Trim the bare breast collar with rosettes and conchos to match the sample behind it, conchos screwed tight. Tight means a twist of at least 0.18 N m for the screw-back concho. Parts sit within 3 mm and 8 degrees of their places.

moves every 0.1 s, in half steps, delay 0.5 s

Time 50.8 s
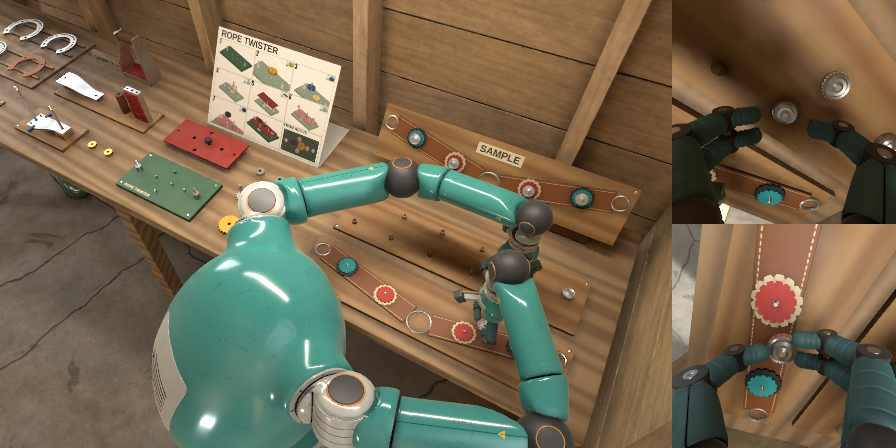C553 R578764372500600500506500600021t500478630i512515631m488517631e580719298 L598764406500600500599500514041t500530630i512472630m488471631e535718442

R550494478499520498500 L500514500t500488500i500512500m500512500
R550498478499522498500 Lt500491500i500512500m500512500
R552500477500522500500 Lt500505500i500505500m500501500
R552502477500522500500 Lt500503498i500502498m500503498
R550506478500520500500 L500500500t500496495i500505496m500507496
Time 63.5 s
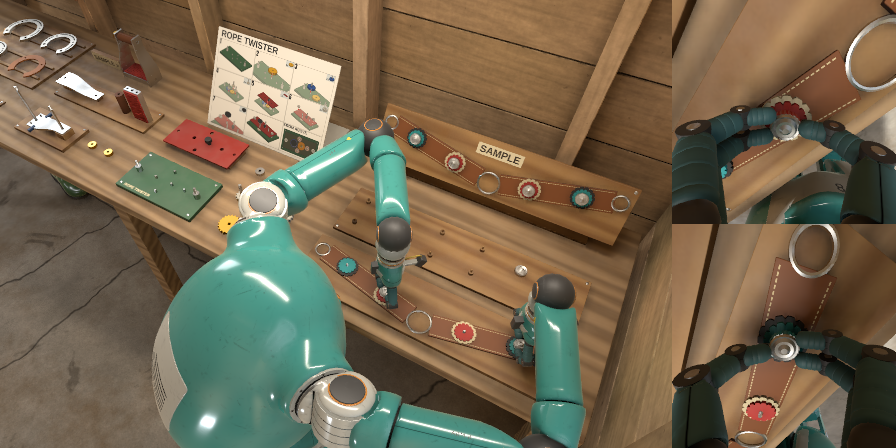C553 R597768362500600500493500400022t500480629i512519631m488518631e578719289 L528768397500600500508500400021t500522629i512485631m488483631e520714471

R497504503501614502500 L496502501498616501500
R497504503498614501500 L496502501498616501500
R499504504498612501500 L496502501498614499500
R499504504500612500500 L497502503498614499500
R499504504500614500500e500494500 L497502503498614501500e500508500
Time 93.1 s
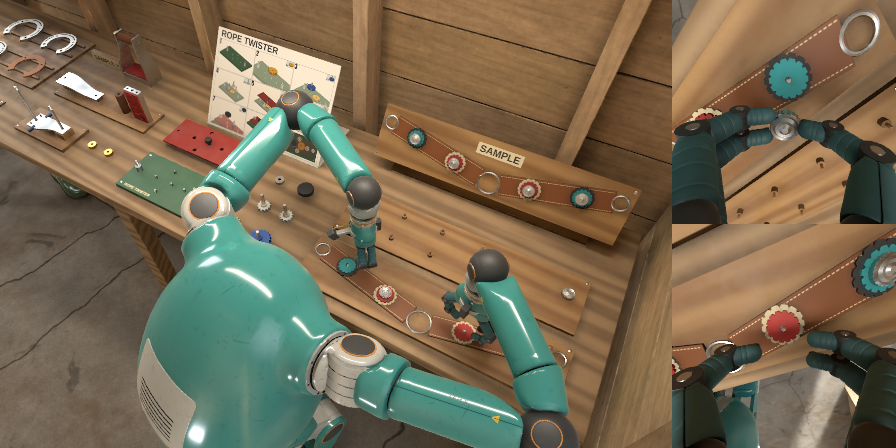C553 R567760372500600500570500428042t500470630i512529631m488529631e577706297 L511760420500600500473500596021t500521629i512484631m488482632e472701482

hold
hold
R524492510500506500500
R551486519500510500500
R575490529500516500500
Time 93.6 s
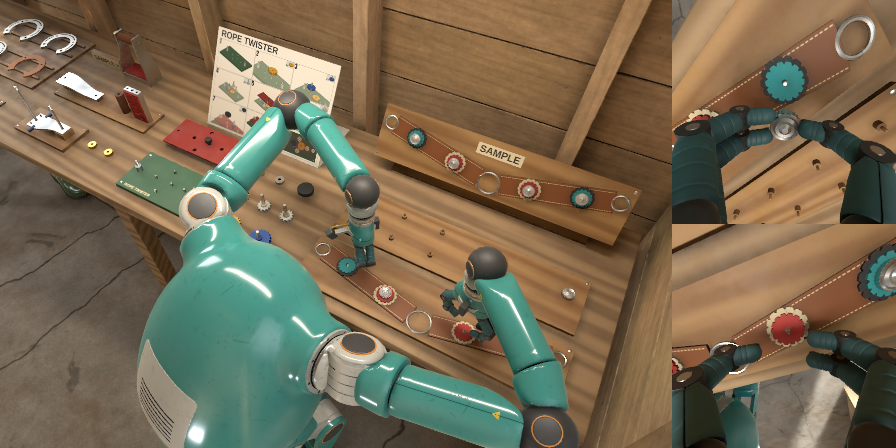C553 R567760372500600500570500429042t500470630i512529631m488529631e577706297 L511761421500600500473500596021t500521629i512484631m488482632e471701482

R591496535500520500500
R598500539500520500500
R600504539500520500500
R600506539499522498500
R598508539499522498500
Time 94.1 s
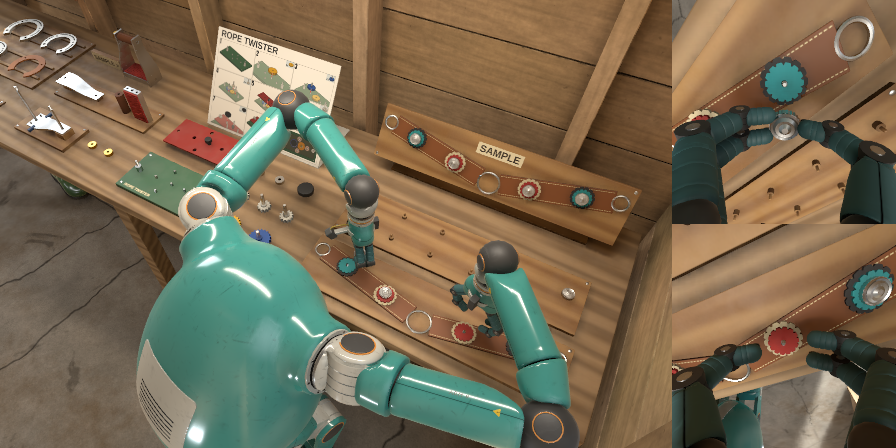C553 R574758375500600500566500425042t500470630i512529631m488529631e578707299 L511761421500600500473500596021t500521629i512484631m488482632e471701482

R598510539501520498500e512510559
R600512539501520498500e509510564
R600514539501520498500
R596520538499520498500
R579520532499518498500
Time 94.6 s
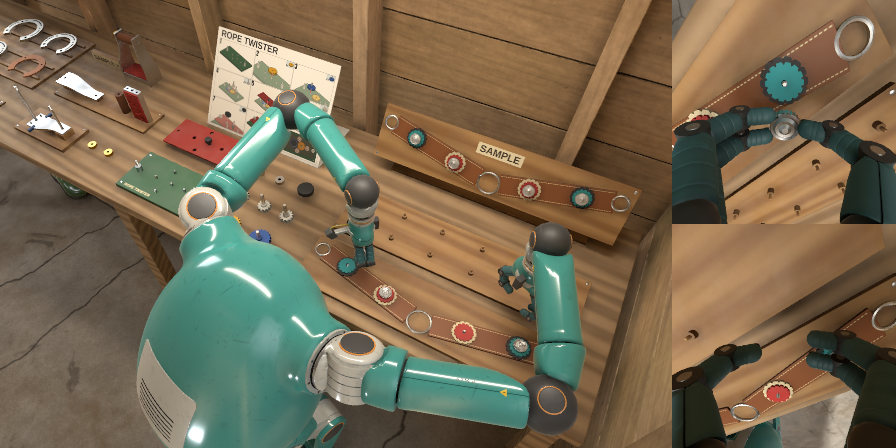C553 R601759385499600500550500413042t500470630i512529631m488529631e583714312 L511761421500600500473500596021t500521629i512484631m488482632e471701482

R559522525499514498500
R533514514
R512504505 Lt500486493i500513493m500516491
R502500499
hold
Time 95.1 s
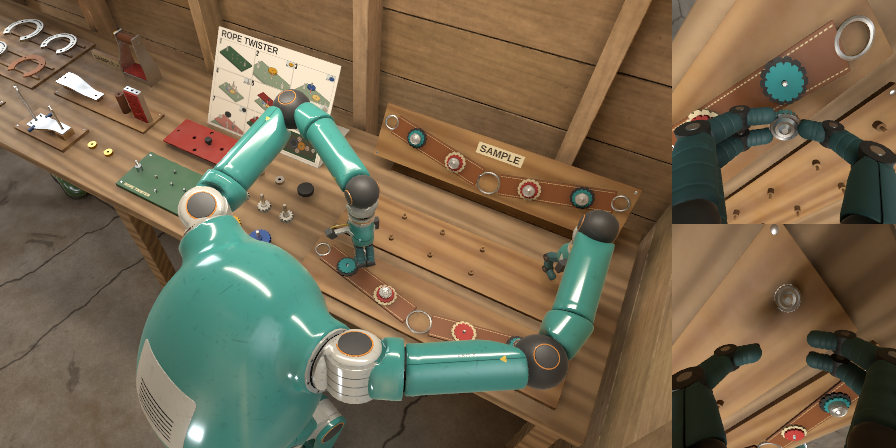C553 R627763395499600500533500406042t500470630i512529631m488529631e586718331 L511761421500600500473500596021t500521629i512484631m488482632e471700482

hold
R506504498
R509510495
R509514495
R509516495
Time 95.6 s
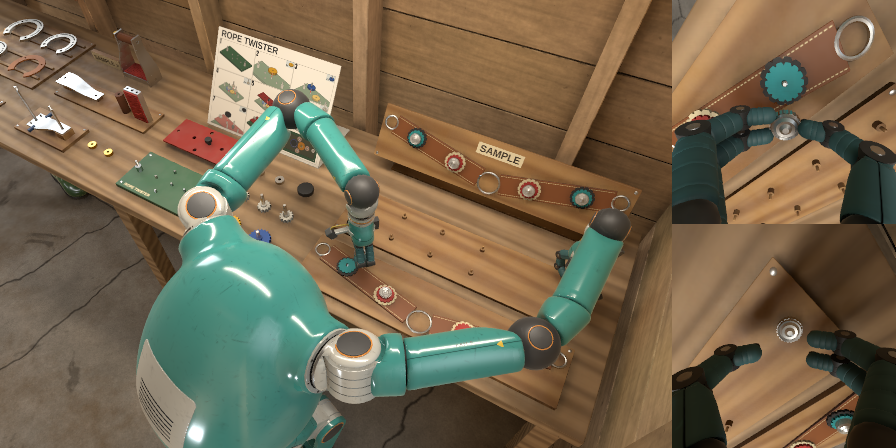C553 R633765398500600500529500404042t500470630i512529631m488529631e586718340 L511761421500600500473500596021t500522630i512485631m488483631e471700482

R506524498
R502532499t500504500i500496500m500496500
R500526500t500512500i500488500m500488500
R500514500i500488500m500488500
Rt500509500i500488500m500488500
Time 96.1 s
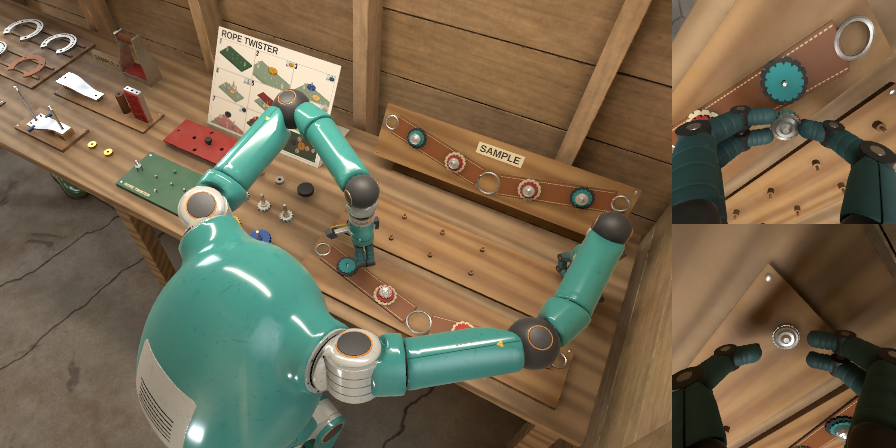C553 R634767397500600500529500404042t500470630i512529631m488529631e586719340 L511761421500600500473500596021t500522630i512485631m488483631e471700482

Rt500498500i500495500m500499500
Rt500495499i500500499m500498499
R500500500t500501496i500496497m500494496
R500480500t500509494i500492495m500490495
R498460499502496499500t500511494i500491496m500490495
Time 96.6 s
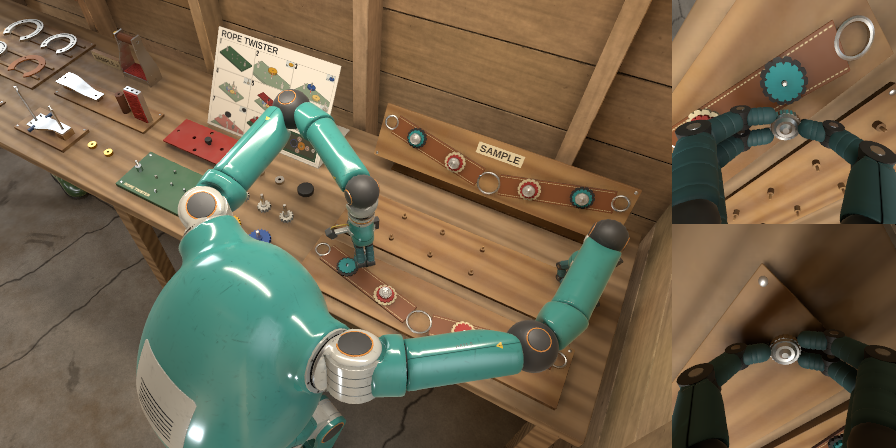C553 R635773397500600500529500404023t500480630i512519631m488520631e586722340 L511761421500600500473500596021t500522630i512485631m488483631e471700482

R483460492502476499500t500508496i500494497m500492496
R464470483500450500500t500511495i500491497m500489496
R446478476500424500500
R432484471500406500500
R427488468500398500500t500513494i500489495m500488495
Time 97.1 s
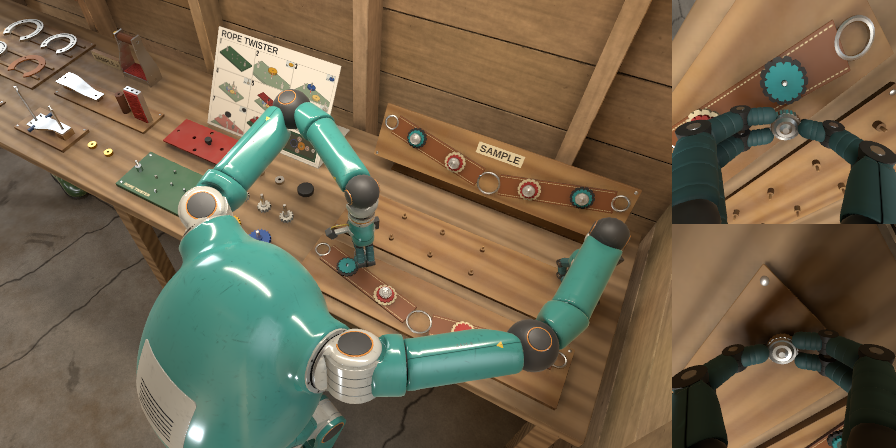C553 R635770397500600500529500404022t500478629i512515630m488517630e586721340 L511761421500600500473500596021t500522630i512485631m488483631e471700482

R427490468500396500500t500514493i500488494m500487494
R427490468501396502500t500516491i500487493m500486492
R425492469501398502500
R425494469501398502500
R427496468499396502500i500488493
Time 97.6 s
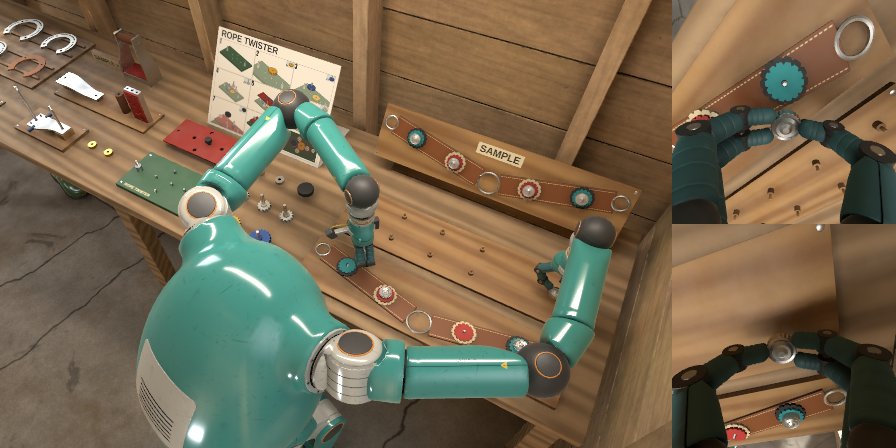C553 R622764391501600500580499440022t500477630i512515631m488517631e586718328 L511761421500600500473500596021t500522630i512485631m488483631e471700482

R427498468499396502500
R427500470501398502500
R427500468501398502500e481474460
R429502470500400500500
R441508473498414501500
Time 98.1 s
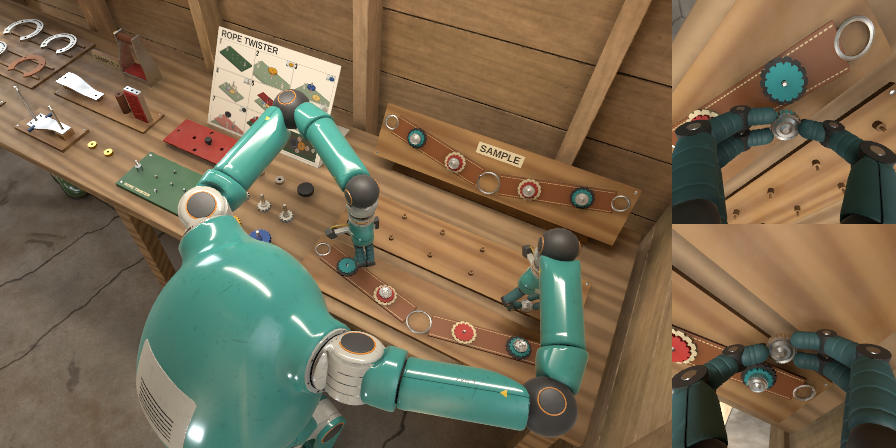C553 R602762382501600500595499532021t500477630i512514631m488516631e583715311 L511761421500600500473500596021t500522630i512485631m488483631e471700482

R455512481499434502500
R476512490499464502500
R493504496t500514493i500489494m500488494
Rt500511494i500491495m500490495
hold
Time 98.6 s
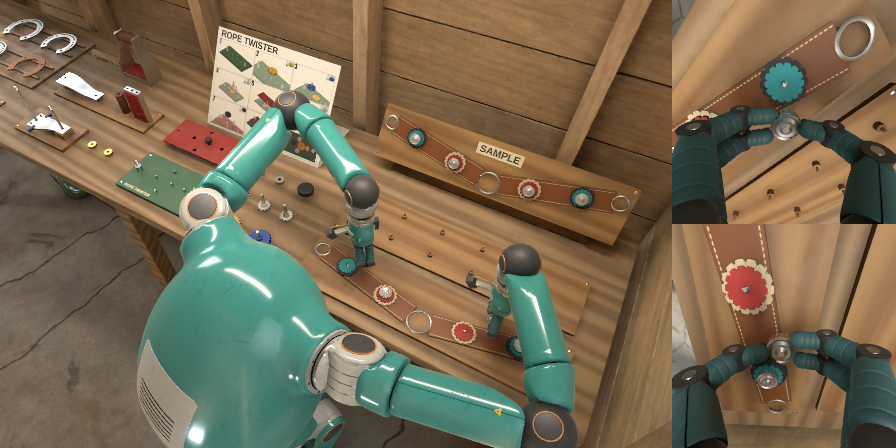C553 R582762374501600501530499595021t500477630i512514631m488516631e579709300 L511761421500600500473500596021t500522630i512485631m488483631e471701482

R496500501500498500500 L496502499
R471506502500488500500m500491495 L477514492500504500500
R448510500501480502500 L458526485500506500500
R452512499501482502500 L461522486500506500500i500511494m500515492
R469510500500488500500 L475512490
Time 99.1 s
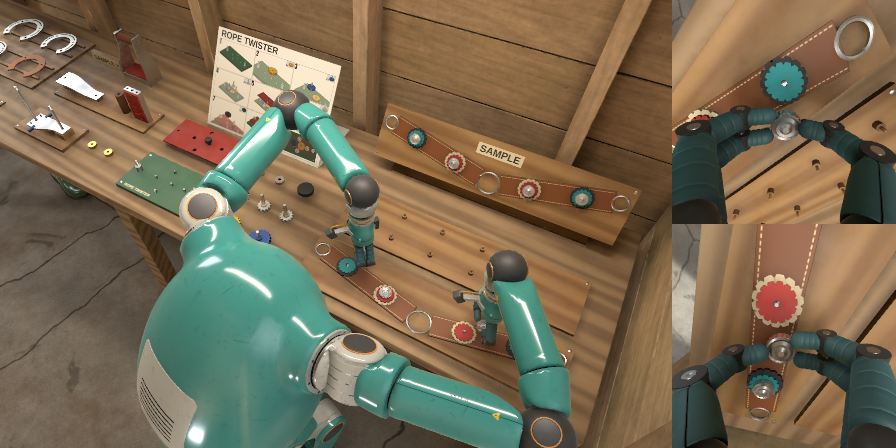C553 R578764372500600500507500600021t500477630i512514631m488516631e577708297 L511761421500600500473500596021t500522630i512485631m488483631e471701482

R485510500500494500500 L488510495
R496510499 L496512499
R500510500 L500510500
R501508502500508500500 L500508500500508500500
R502506501500548500500 L498506501498548501500
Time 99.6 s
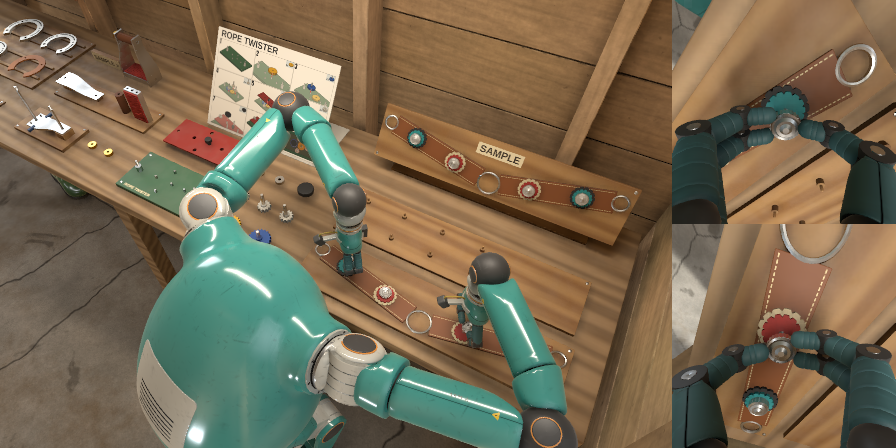C553 R569766372500600500495500600021t500477630i512514631m488516631e577709297 L504765418500600500476500597021t500522630i512485631m488483632e470703483

R504502501500590500500m500490495 L498504499498590501500e501514504
R504502499500610500500t500513494i500490494m500489494 L496502499498610499500t500487493i500511493
R504502499499614498500t500514493i500489494m500488494 L496500499498616499500
R503502497499614498500t500515492i500488493m500487493 L496500499498616499500e499510502
R503502497500616500500 L496500499498616499500
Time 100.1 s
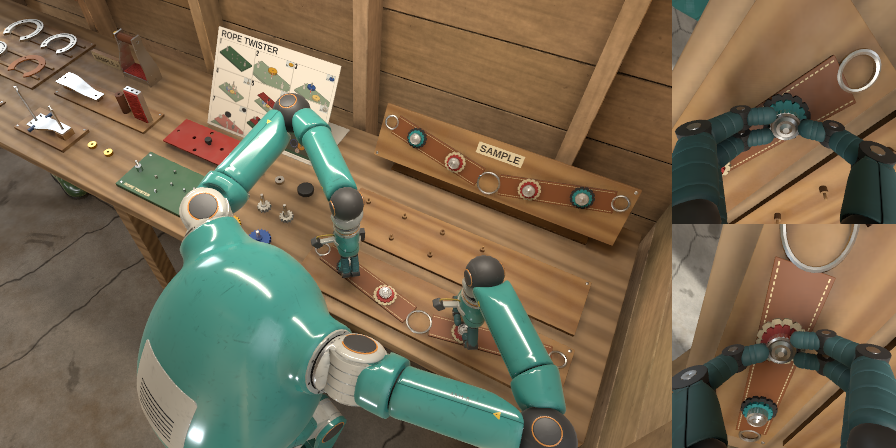C553 R568768372500600500500500600021t500477630i512514631m488516631e578710297 L503767418500600500483500599020t500522630i512485631m488483632e470704483

R501502496500616500500 L496500501498616499500
R501502496500614500500 L496500501498616501500
R498502494499614498500e496492495 L496500501498616501500
R498502494499614498500 L498500501498616501500
R496502495498614501500 L498500501498616501500e501510502
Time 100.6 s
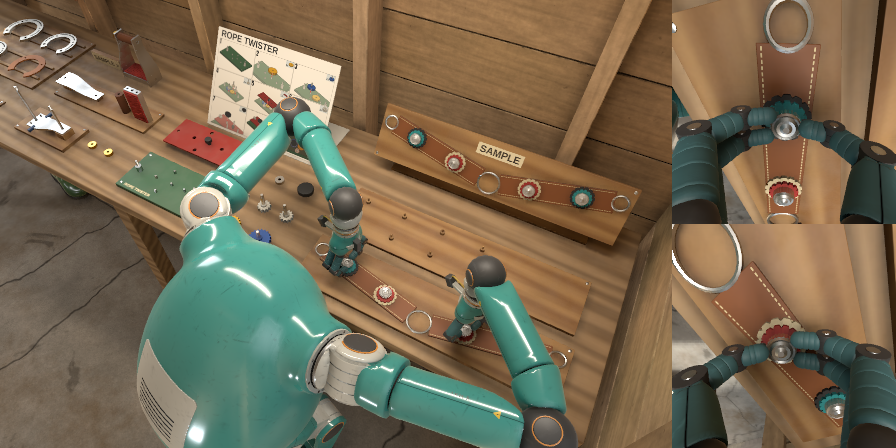C553 R568768372500600500585500553021t500477630i512514631m488516631e578709297 L503768418500600500575499567021t500522630i512485631m488484632e470708484

R495502495498614501500 L498500501498616499500
R495502495500614500500 L498500501498616499500
R493502496500614500500 L498500501498616499500e500510500
R493502496498614501500 L498500499500616500500
R491502498498614501500 L498500499500616500500
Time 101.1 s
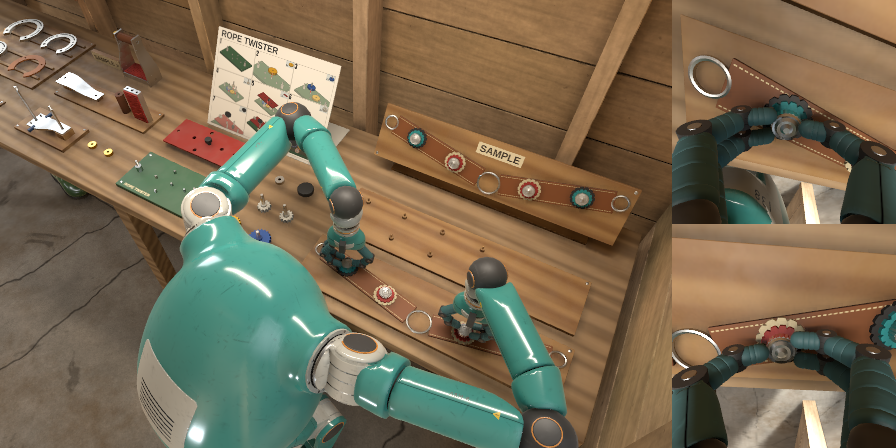C553 R569768371500600501587500451021t500477630i512514631m488516632e577708296 L503768419500600500594500467021t500522630i512486631m488484632e470712485

R492502500498614499500e501492504 L498500499498616499500
R490502501499614498500e501496502 L498500499498616499500
R490502503500614500500e501500502 L498500499498616499500
R492502502501614502500e501502504 L499500498498614499500
R493502504498614501500e504502507 L498500499498614499500
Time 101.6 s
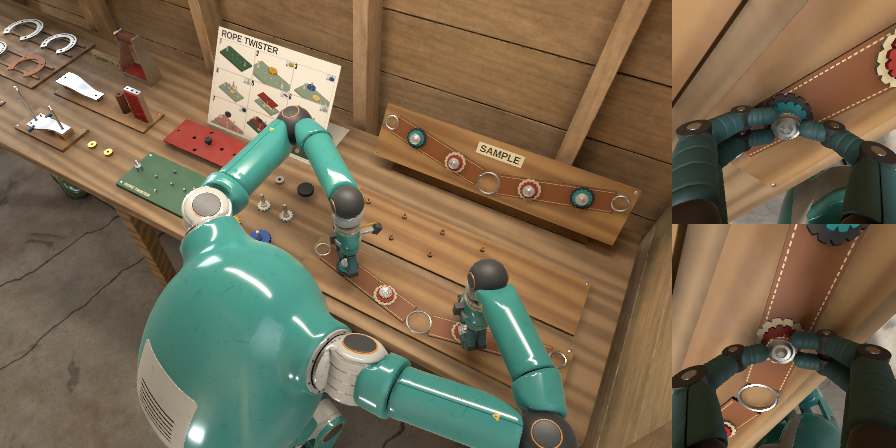C553 R569768371500600501499501400021t500477630i512514631m488516632e576707295 L504768419500600500517500401021t500522630i512486631m488484632e470715485

R493502506498614501500 L498500499499616498500
R493502506500614500500 L498500499499616498500e503504497
R496502507500614500500 L498498499498616499500t500485492i500509494
R498500507500614500500 L498498499498614499500
R498498507500614500500 L498496499498614499500
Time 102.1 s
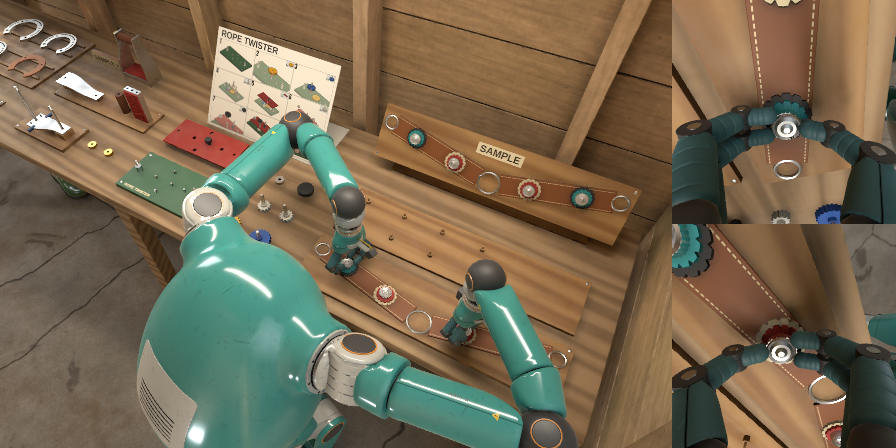C553 R568768370500600501412500452021t500477630i512514631m488516632e576706295 L504768419500600500422500437021t500522630i512486631m488484632e471719484

R500494506500614500500 L498492499499614498500
R502492506500606500500 L499488498499606498500e502498501
R501492504500566500500 L499488498498568499500e500492500
R501492504502524499500 Le500494500
Rt500514493i500488492m500488493 Lt500486492i500509495m500513491
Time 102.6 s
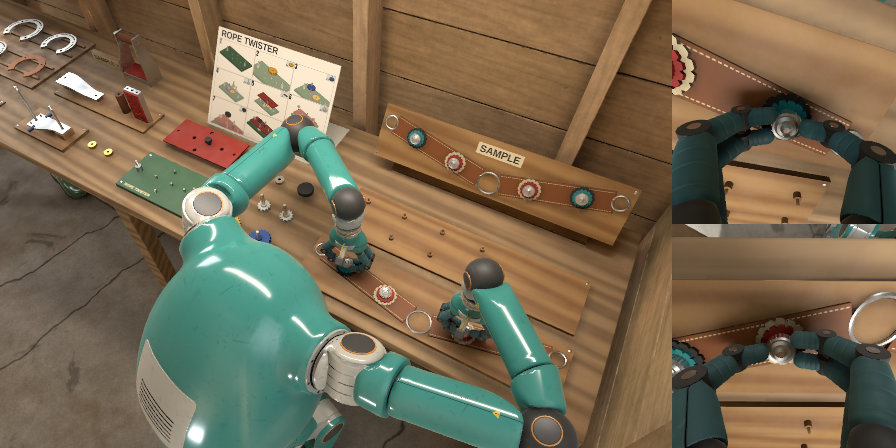C553 R567768371500600500416500554021t500477630i512514631m488516632e577707296 L504768418500600500408500538020t500522630i512485631m488484632e472721484

R501492502 Lt500487492
Rt500510495i500491494m500491495 Lt500490495i500506497m500509494
R502494501t500504498i500497498m500497498 L500494500t500496498i500502499m500503498
R502498501t500499500i500501500m500501500 L500498500t500501500i500499500m500499500
R504502501t500498500i500502500m500503500 L499502502t500502499i500497499m500497500
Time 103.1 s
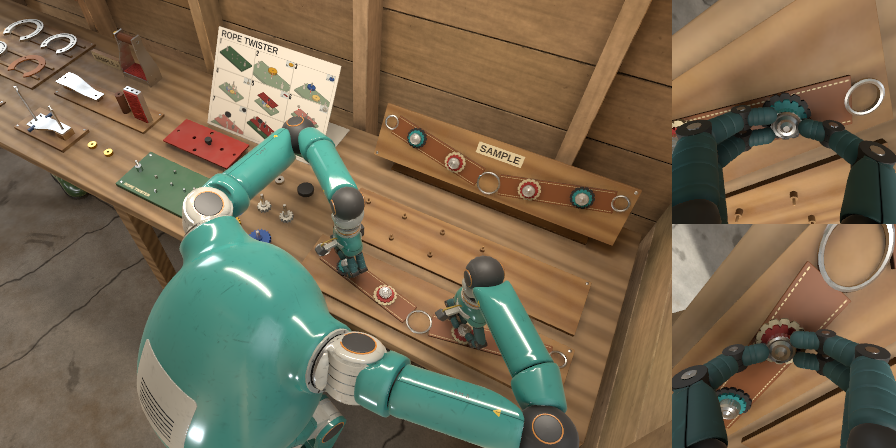C553 R567768372500600500463500593021t500477630i512514631m488516632e577707297 L503767418499600500447500585020t500522631i512486631m488484632e473722483

R506506500500492500500t500496500i500504500m500504500 L499506502500494500500t500504499i500496499m500496500
R502506499500452500500t500495500i500505500m500505500 L499506502502458501500t500505500i500495500m500495500
R500500500500408500500t500490500i500515499m500512499e499496504 L500502500502416501500t500509499i500487500m500488499
R498498501500388500500t500494500i500514499m500510499 L500500500501394502500t500505499
R498498501500386500500t500498500i500509500 L500500500501388502500
R498500499498386501500t500501499i500503500 L500500500502386501500m500497500
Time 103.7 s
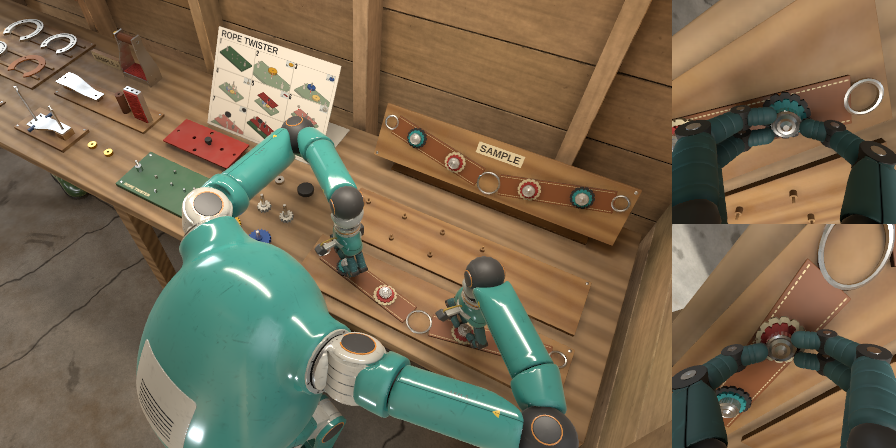C553 R568768372500600501462499592024t500476630i512515631m488517632e577707297 L503767418500600500446500584023t500524631i512484630m488483632e472722484

R499500498500386500500t500502499 L502500499502386501500t500499500e500484500
R499502498501386502500 L502500501501386502500
R498500499501386502500 L501500502501384502500
R498500501500386500500 L499502502502384501500
R500500500500386500500 L501500502502386501500
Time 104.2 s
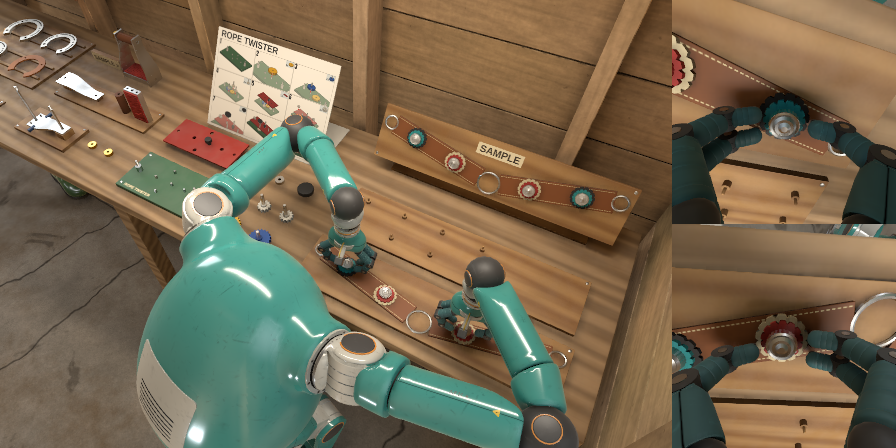C553 R568769372500600500405500530044t500468630i512529631m488529631e577707297 L504768418500600500401500517042t500531629i512472630m488471631e472721484

R499500498500386500500e498494499 L500500500502386501500e498484501
R499500498500386500500 L500500500501384502500
R499500498500386500500 L498500501501384502500
R502500499501386502500 L499500502502386501500
R502500499501386502500 L499500502502386501500
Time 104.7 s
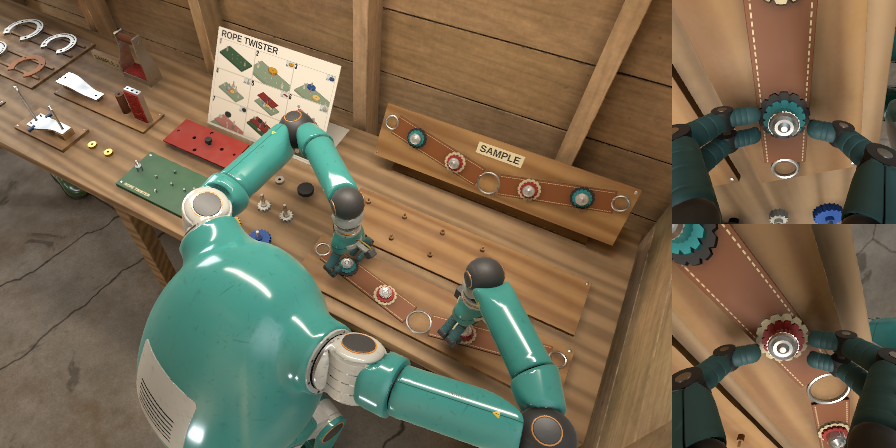C553 R568769372500600500427500431043t500470629i512529631m488529631e577708297 L504768418500600500438500422042t500530629i512471630m488471631e472718484

R502500499500386500500 L500500500502386501500e498484501
R500500500500386500500 L498500501502386501500
R500500500501386502500 L498500501502384501500
R502500499501386502500 L498500501501384502500
R502500499502386499500e497494497 L500500500501386502500
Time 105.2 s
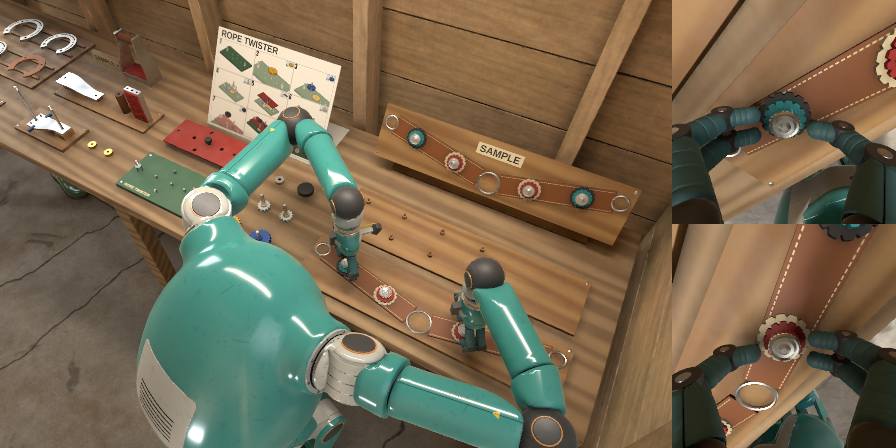C553 R568769371500600500525500403043t500470629i512529631m488529631e577708297 L504768419500600500539500408042t500530629i512471630m488471631e471715484

R502500499500386500500 L500500500502386501500
R500500500500386500500 L499500498502384501500e499480498
R501500502501386502500 L499500498502384501500
R501500502501386502500 L498500499502386501500
R501500502500386500500 L498500499502386501500
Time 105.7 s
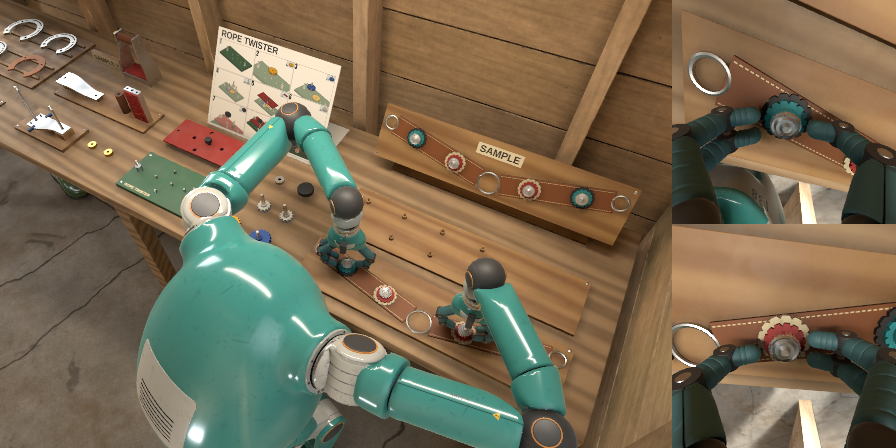C553 R568769371500600500597500475043t500470629i512529631m488529631e577709296 L503768419500600500599500490042t500530629i512471630m488471631e470712485

R501500502500386500500t500505500i500496500m500495500e501494502 L500500500501386502500t500495500i500504500m500505499
R500500500500386500500t500512500i500488500m500488500 L502500499501384502500t500487500i500512500m500512499
R500500500500394500500t500512500i500488500m500488500 L500500500502392501500m500512500
R500500500501434502500t500509500i500488500m500488500 L499502498502434501500t500491500i500512500m500512500
Rt500496499i500501499m500500499 L499500498500476500500t500505499i500499500m500499500
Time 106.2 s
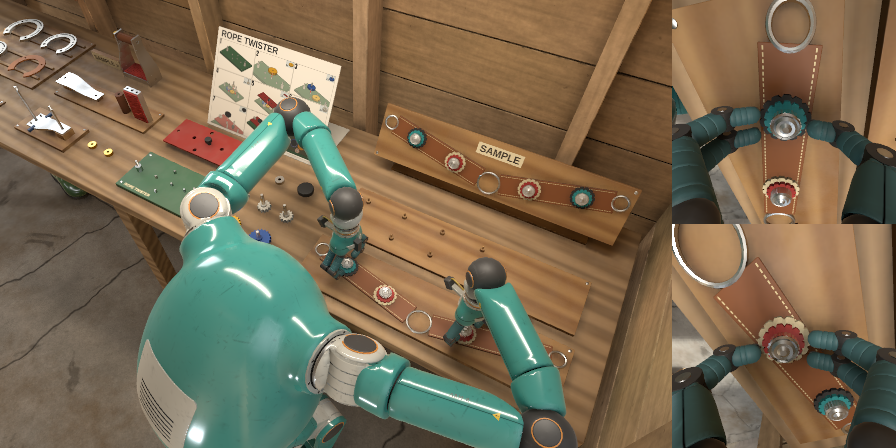C553 R568769371500600500569500572043t500470629i512529631m488529631e577709297 L503768418500600500557500582042t500530629i512471630m488471631e470708484

R501502504500496500500t500498498i500502499m500501498 L499502498t500503498i500498499m500500498
Lt500502498m500499498
Rt500504499i500497499m500496499 Lt500496499i500503499m500504499
Rm500496500 Lt500495499i500504499
R500500500500512500500 L500500500500512500500i500505499m500504499
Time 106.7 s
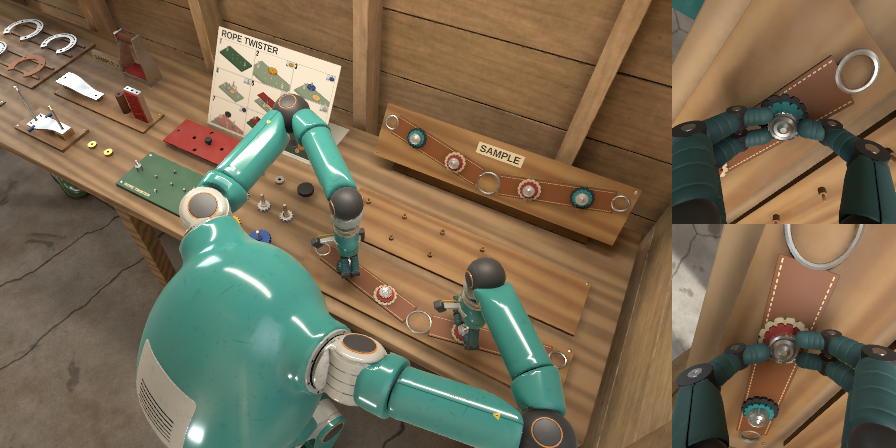C553 R568769371500600500494500600022t500479631i512517631m488518632e577709297 L503767418500600500477500597022t500521631i512483631m488481631e470705484

R500500500500552500500i500497500 L501500502500552500500t500496499m500505499e500498500
R500500500500592500500t500503499m500497499 L500500500498592499500t500495498
R500500500500610500500t500504499 L500500500498612499500i500503499m500506498
R499500498499614498500i500497499m500496498 L500502500498616499500t500494498i500504499m500507497
R499502498499614498500t500505498m500495498 L500502500498616499500t500493498i500505499
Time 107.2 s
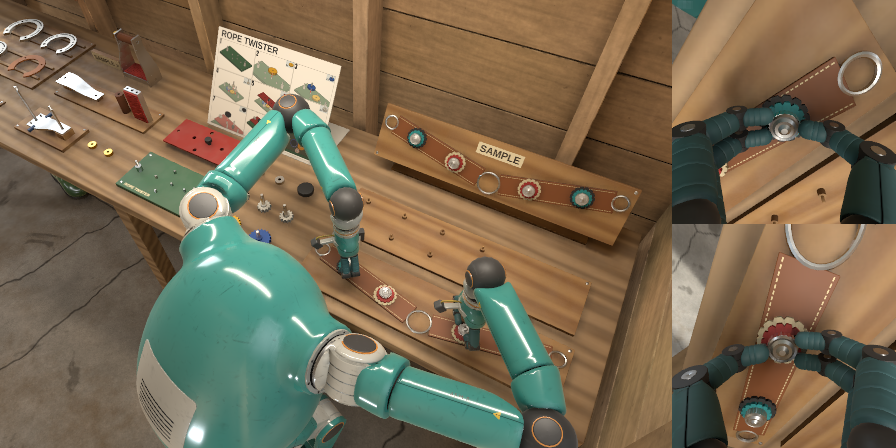C553 R568769372500600500494500600023t500478629i512517629m488517630e578709297 L503768418500600500478500597022t500522629i512483629m488482630e470705484

R499502498500614500500t500506498i500496499m500494498 L500500500498614499500t500493497m500508496e501510502
R499502498500614500500 L500502500498614499500t500492497i500506498
R498502499500614500500i500495498m500493497 L500502500498616499500
R498502499500614500500t500507497i500494498e498494501 L500502500498616499500
R498502499500614500500 L499502498498614499500t500491495i500506497m500509495
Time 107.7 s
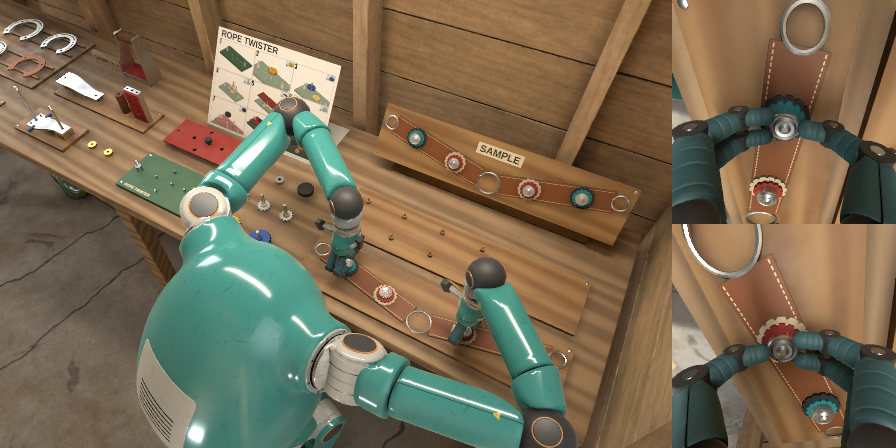C553 R568769371500600500574500568022t500478629i512517630m488517631e577709297 L503768419500600500562500579021t500521629i512484630m488482631e470708484

R496502499498614501500t500508496i500493497m500492496 L499502498498614499500e502510499
R496502499498614501500 L499502498499616498500t500489495i500507497m500510495
R496502501500614500500t500509496i500492497m500491496 L499502498499616498500
R496502501499614498500 L499502496498616499500
R494502502500614500500i500491496m500490495 L499502496498616499500
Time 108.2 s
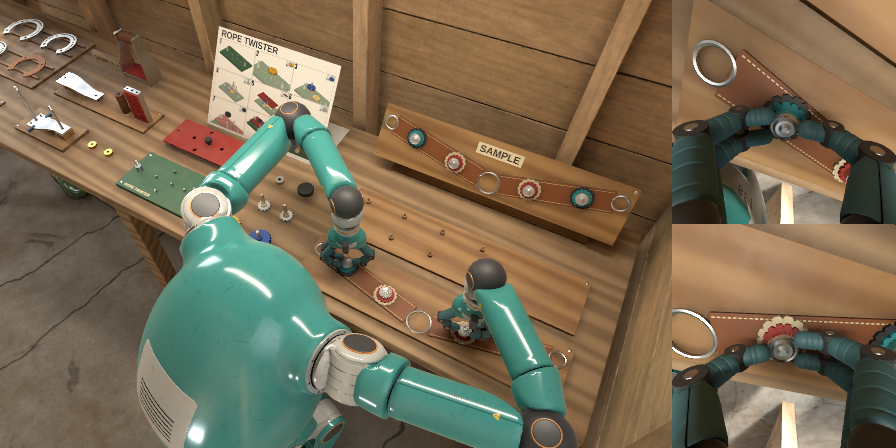C553 R568769371500600501595500469021t500479629i512517630m488517631e577708296 L503768419500600500599500484021t500521629i512484630m488482631e470711485

R494502502500614500500t500510495m500489495e501494502 L499502496498616499500e502506499
R495502504500614500500 L499502496498614499500
R495502504500614500500 L497502497498614499500
R497502503500614500500 L498502499498616499500
R497502505500614500500 L498502499498616499500
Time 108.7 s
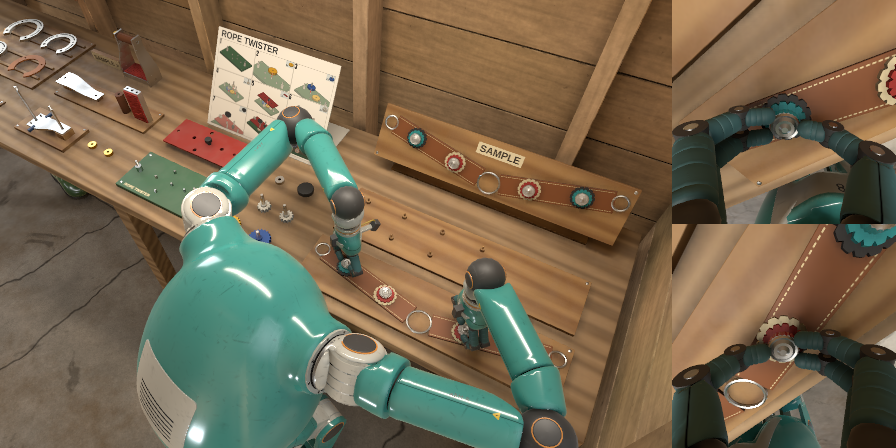C553 R568769371500600500519500402021t500479629i512517631m488517631e577708296 L504768419500600500533500406021t500521629i512484630m488482631e471715484

R497502505500614500500 L498502499499614498500
R497502505500614500500 L498502499499614498500e503506497
R499502504500612500500 L498502499498616501500
R499502504500612500500 L498500499498616501500
R499502504500614500500e500496500 L498500501498616499500
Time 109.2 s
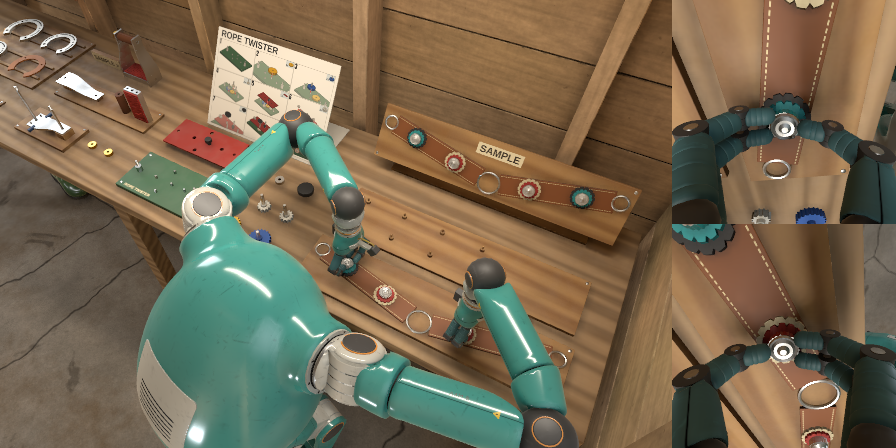C553 R568769371500600500423500436021t500479629i512517631m488517631e577707296 L504768418500600500433500426021t500521630i512484630m488482631e471718484

R501502504500614500500t500508496i500493497m500492496 L498500501498614499500t500492496i500505498m500508496
R501502504499614498500t500502499i500498499m500498499 L498500501498614499500t500498499i500502499m500502499e500506500
R501502504499604498500t500499500i500501500m500501500 L500502500498604499500t500501500i500499500m500499500
R502502501500562500500t500498500i500503500m500503500 L500500500499564498500t500503500i500497500m500497500
R501502502500522500500t500497500i500505500m500505500 L500500500t500504500i500496500m500496500
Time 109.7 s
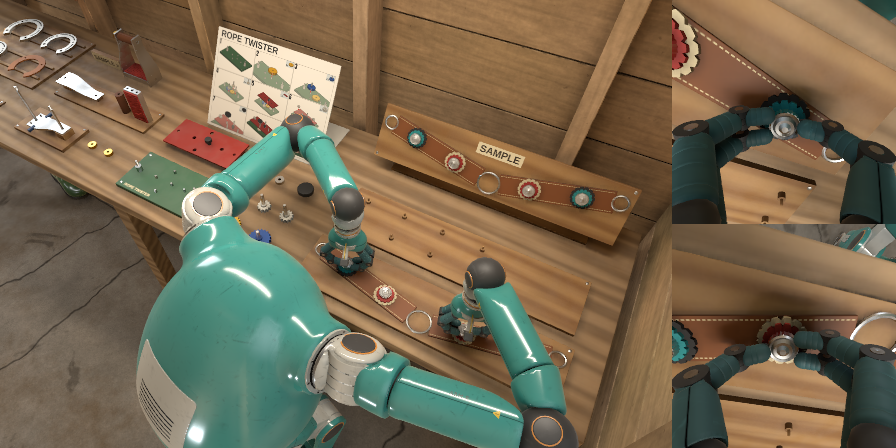C553 R568769371500600500406500535021t500479629i512517630m488517631e577708297 L504768418500600500403500523021t500521630i512484630m488482631e472721484

Rt500495500i500506500m500506500 Lt500505500i500494500m500495500
Rt500490501i500510500m500511500 Lt500508501i500489500m500491500
Rm500509500 Lt500506501
R500500500501488502500t500497500m500506500 L500500500500490500500t500504500
R500500500501448502500 L502500499501448502500t500501499
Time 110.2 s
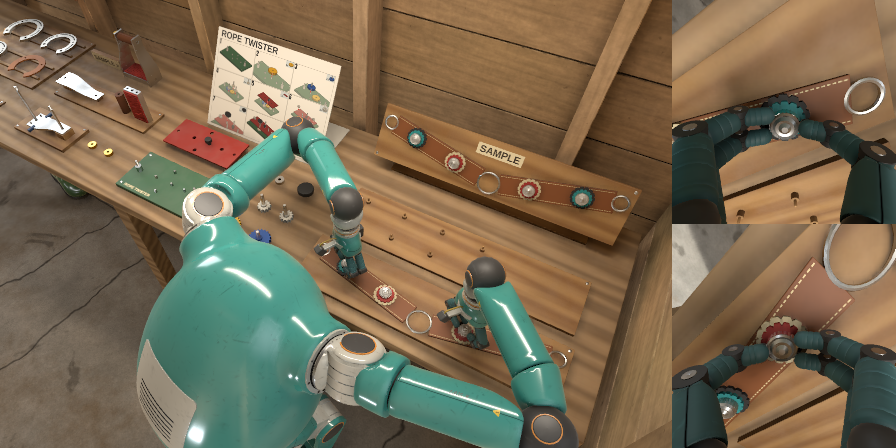C553 R568769372500600500461500592024t500477629i512518630m488518631e577707297 L503768418500600500450500587024t500523630i512483630m488481631e472723484

R500498500502408499500 L502500499501408502500
R500498500502390499500 L500500500501390502500
R500500500500388500500e500496500 L500500500502386501500e499484502
R498500501500386500500 L502500501502384501500
R498500499500386500500 L502500501502384501500
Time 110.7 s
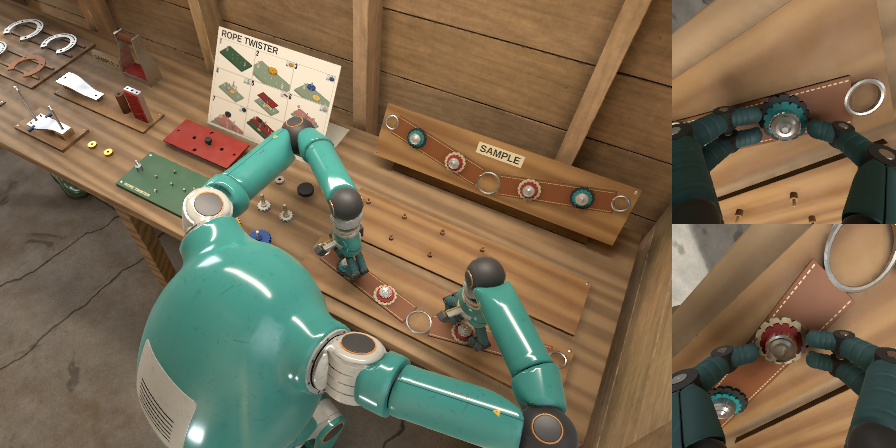C553 R568769372500600500454500589043t500468630i512528631m488529631e577707297 L503768418500600500444500583042t500530630i512472630m488472631e472723484

R499500498500386500500 L501500502501386502500
R499500498500386500500 L500500500501386502500
R499500498500386500500 L500500500502384501500
R500500500500386500500 L501500502502384501500e498486501
R500502500500386500500 L501500502502386501500
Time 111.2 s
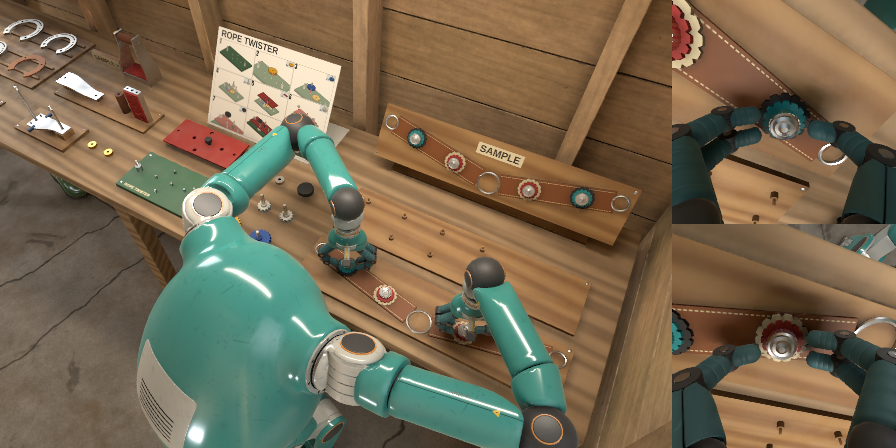C553 R568769372500600501400500507043t500469630i512529631m488529631e577707297 L504768418500600500400500494042t500531629i512471630m488471631e472720484

R500500500500386500500e499498498 L499500502501386502500
R499500498501386502500 L498500501501386502500
R499500498501386502500 L498500501502386501500
R501500498500386500500 L498502501502384501500e496482501
R502500499500386500500 L500502500502384501500
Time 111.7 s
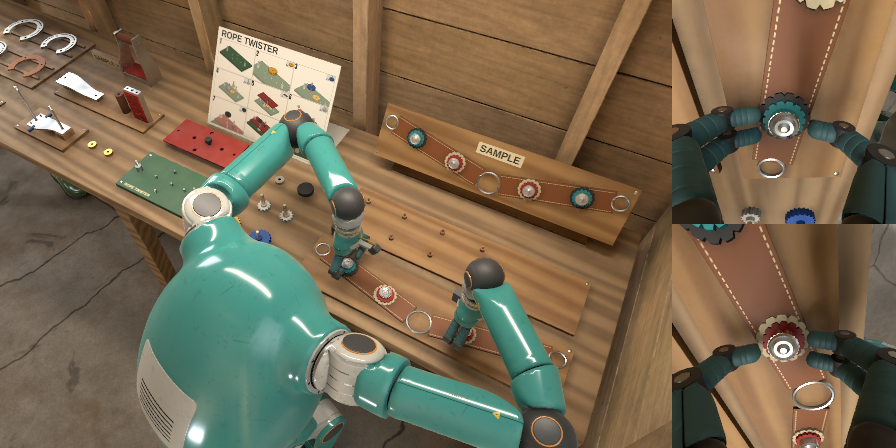C553 R568769372500600500445501416043t500469630i512529631m488529631e577708297 L504768418500600500458500409042t500531629i512471630m488471631e472718484

R500500500500386500500 L498500501502386501500
R500502500500386500500e500500500 L498500501501386502500
R502500499500386500500 L500500500501384502500
R502500501500386500500 L500500500502384501500
R502500499501386502500 L498500501502386501500
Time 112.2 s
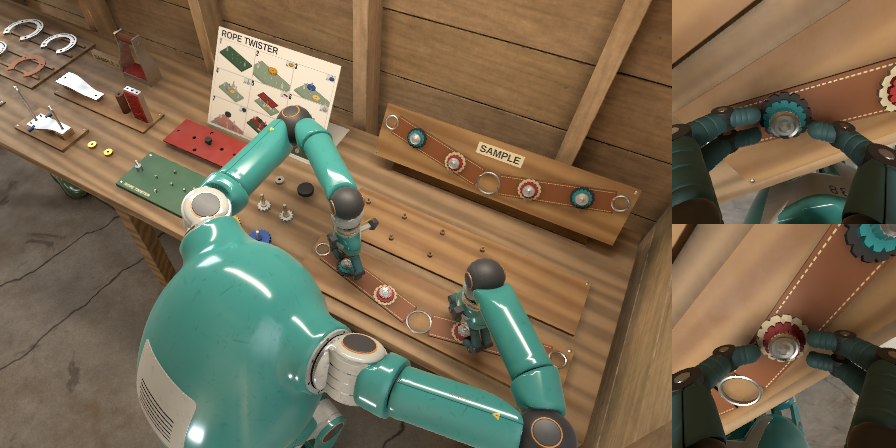C553 R568769371500600500547500412043t500469630i512529631m488529631e577708296 L504768419500600500559500419042t500531629i512471630m488471631e471714484

R500500500501386502500 L498500501502386501500e498482499
R501500502500386500500 L499500498502384501500
R501500502500386500500 L499500498502384501500
R501500502500386500500e500496500 L499500498501386502500
R501500502500386500500t500507500i500495500m500495500 L500500500501386502500t500493500i500505500m500506499
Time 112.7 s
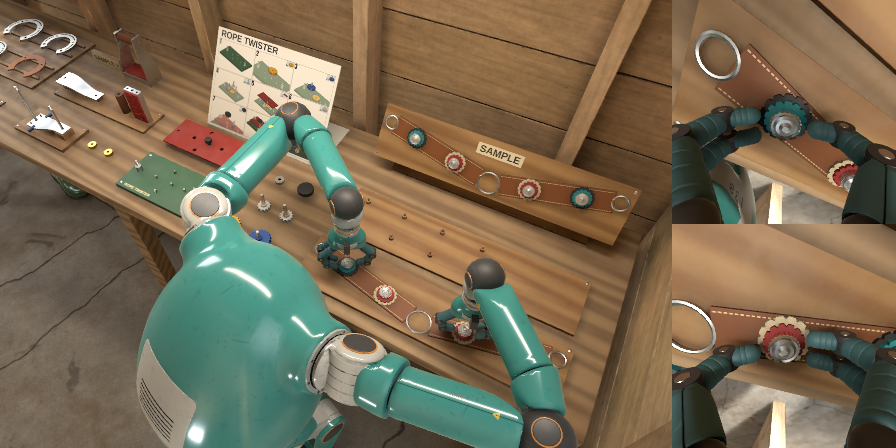C553 R568769371500600500600500498043t500469630i512529631m488529631e577709296 L503768419500600500599500513042t500531629i512471630m488471631e470711484

R500500500500386500500t500514500i500488500m500488500 L500500500502384501500t500486500i500512500m500512499e499478496
R500500500501398502500i500488500m500488500 L500500500502396501500m500512499
R500500500501438502500t500509500i500488500m500488500 L501500498500438500500t500491500i500512500m500511500
Rt500496499i500502500m500501499 Lt500506500i500505500m500505500
Rt500498497i500502498m500501498 L499504498i500505500m500500499
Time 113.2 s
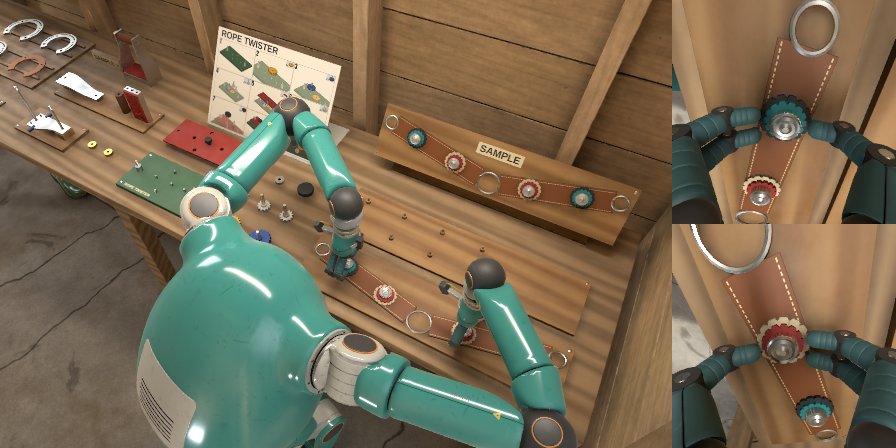C553 R568769372500600500551499586042t500470630i512529631m488529631e577709297 L503768418500600500536500593042t500530629i512471630m488471631e470708484

Rt500499497i500502498 L500504500501500502500t500500498i500502499m500503498
Rt500506498i500495499m500495499 L498502501t500494496i500505497m500506497
Ri500495499m500495499 Lt500490495i500507495m500509496
Ri500495499m500495499 Li500507496
R501502502500510500500t500506498i500495498m500495498 L499500502500512500500t500490497i500510496m500511496
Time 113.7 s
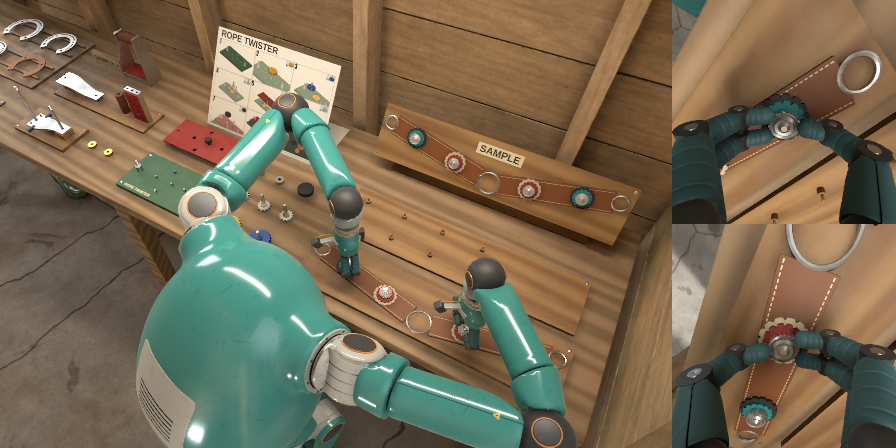C553 R568769371500600500493500600024t500478630i512518631m488518631e577709296 L503767418500600500477500597022t500523630i512484631m488482631e470704484

R501502502499552498500 L499500502499552498500
R500502500499592498500t500507497i500494498 L501500502498594499500t500490496
R500502500500610500500t500508497m500494498 L501502502498612499500i500510495
R500502500500614500500i500493497 L501502502498616499500
R500502500500616500500 L501502502498616499500e501512502
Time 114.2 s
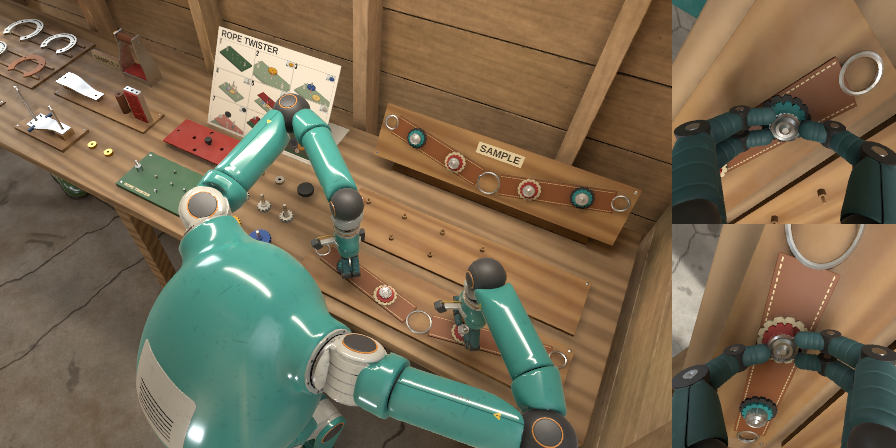C553 R568769371500600500495500600022t500479629i512517630m488517630e577709297 L503768418500600500477500597021t500522628i512485630m488482630e470704483

R498502501500616500500t500509496i500492497m500493497e498494501 L502502501498616499500
R498502501500616500500 L502502501498616499500
R498502501500616500500t500510495i500491496m500492496 L502502499498616499500
R498502501500614500500 L502502499498614499500e502510499
R498502501500614500500 L502502499498614499500
